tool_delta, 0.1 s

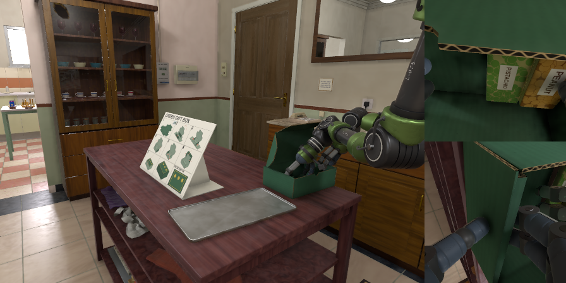R 479 363 1059, -59 81 -2, -64 -48 -60, 8, tips 0 -14 145, 12 11 147, -12 11 146. L 340 382 987, -18 91 36, -87 2 -50, 117, tips 0 69 145, 12 -66 147, -12 -65 147. Base. Camera 431, 0 24 97, 100 -1 0

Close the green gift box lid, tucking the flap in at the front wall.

R500500500500500500492t500509497i500493497m500493497 L501489502501500500498t500497501i500500500 B500500500
